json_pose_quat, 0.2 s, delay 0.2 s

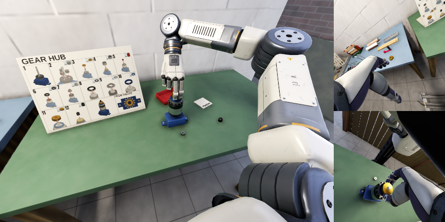R 454 -334 1005, 1 0 -100, -83 56 -1, 32, tips 14 23 124, 24 69 125, 6 70 125, -10 43 56, -22 42 51. L 376 499 1089, 0 0 -100, -100 0 0, 96, tips 15 12 123, 21 -106 124, 4 -106 125, -13 -107 122, -28 -104 102. Base. Head -36 41. Camera 119 -49 1292, 62 -44 -65, -58 -81 0
{"right": {"position": [0.454, -0.334, 1.005], "rotation": [0.005, -0.469, 0.883, -0.001], "gripper": 0.032, "thumb": [0.014, 0.023, 0.124], "index": [0.024, 0.069, 0.125], "middle": [0.006, 0.070, 0.125], "ring": [-0.010, 0.043, 0.056], "little": [-0.022, 0.042, 0.051]}, "left": {"position": [0.376, 0.499, 1.089], "rotation": [0.000, -0.707, 0.707, 0.000], "gripper": 0.096, "thumb": [0.015, 0.012, 0.123], "index": [0.021, -0.106, 0.124], "middle": [0.004, -0.106, 0.125], "ring": [-0.013, -0.107, 0.122], "little": [-0.028, -0.104, 0.102]}, "base": [0.000, 0.000, 0.000], "head": [-0.620, 0.711]}

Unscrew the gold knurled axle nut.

{"right": {"position": [0.454, -0.333, 1.005], "rotation": [0.000, -0.749, 0.663, -0.002], "gripper": 0.030, "thumb": [0.014, 0.022, 0.124], "index": [0.024, 0.070, 0.125], "middle": [0.006, 0.071, 0.125]}, "left": {"position": [0.376, 0.499, 1.090]}}
